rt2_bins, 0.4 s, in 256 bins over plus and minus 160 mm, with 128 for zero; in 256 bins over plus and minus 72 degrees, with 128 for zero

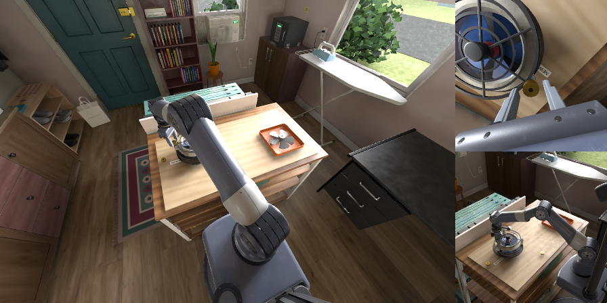R 643 193 173, 0 0 -100, -82 58 0, 45. Base. Head -22 52. Camera 12 126 796, 57 -23 -79, -37 -93 0

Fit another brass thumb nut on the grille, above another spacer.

0 130 143 143 128 128 181 150 128 128 128 128 128
